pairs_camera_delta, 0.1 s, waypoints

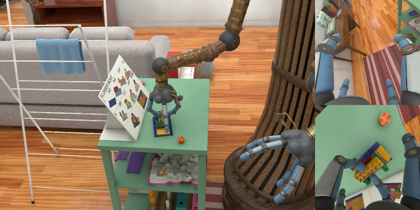R 37 53 1746, 9 83 56, -99 11 -1, 25, tips 0 -22 162, 129 0 170, 0 23 162, -129 0 170. L 344 211 1107, -71 62 34, -17 -61 77, 195, tips 0 110 179, 110 0 179, 0 -110 179, -110 0 179. Base. Camera 1869, -7 -82 -57

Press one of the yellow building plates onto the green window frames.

R: position x=+2 y=+8 z=+6 rotation rx=+0.1 ry=+0.1 rz=-0.1 grip=-15 thumb thumb_x=+0 thumb_y=+16 thumb_z=-12 index index_x=-10 index_y=+0 index_z=+5 middle middle_x=+0 middle_y=-23 middle_z=-16 ring ring_x=+10 ring_y=+0 ring_z=+5 | L: position x=+0 y=+0 z=+0 rotation rx=+0.1 ry=+0.0 rz=+0.0 | base forward=+0 left=+0 turn_left=+0.0
